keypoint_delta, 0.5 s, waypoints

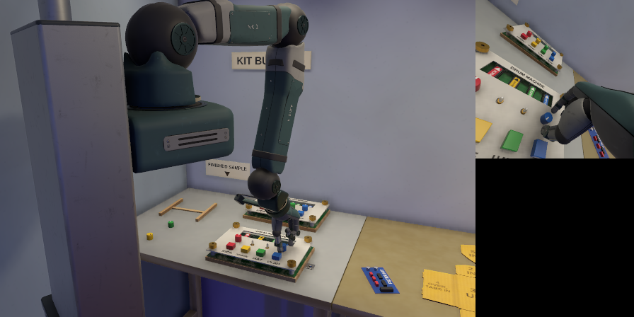R 123 495 944, 0 100 0, 67 0 74, 18, tips 15 24 124, 15 70 125, 6 43 74. Base. Camera 550, 0 26 97, 100 1 0

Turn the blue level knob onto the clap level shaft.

R510499502497500496504500502t500500500i501500500m500500500 B500500500
